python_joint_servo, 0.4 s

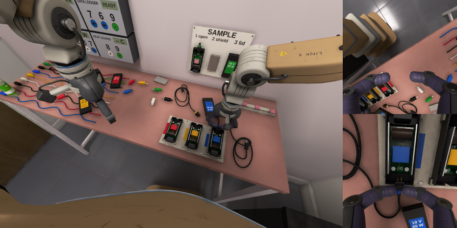R joints 102 8 -122 87 -60 13 89, 408 -138 26, 0 0 -100, 15 99 0, 9, tips 0 -14 130, 0 12 131. L joints 135 35 -111 133 -70 30 56, 289 233 206, 0 0 -100, 64 77 0, 32, tips 0 25 130, 0 -24 131. Torso joints 602. Base. Head 9 54. Camera 89 12 525, 58 9 -81, 16 -99 0
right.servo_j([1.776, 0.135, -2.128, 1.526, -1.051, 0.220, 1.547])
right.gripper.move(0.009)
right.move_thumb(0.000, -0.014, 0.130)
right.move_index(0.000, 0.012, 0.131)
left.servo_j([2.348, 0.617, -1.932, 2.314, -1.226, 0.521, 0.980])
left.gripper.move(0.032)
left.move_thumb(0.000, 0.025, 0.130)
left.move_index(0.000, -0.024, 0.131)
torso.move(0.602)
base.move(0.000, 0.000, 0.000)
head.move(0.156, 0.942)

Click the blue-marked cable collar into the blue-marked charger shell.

right.servo_j([1.765, 0.130, -2.131, 1.514, -1.047, 0.216, 1.543])
right.gripper.move(0.000)
right.move_thumb(0.000, -0.002, 0.123)
right.move_index(0.000, -0.006, 0.119)
left.servo_j([2.347, 0.617, -1.933, 2.314, -1.225, 0.520, 0.979])
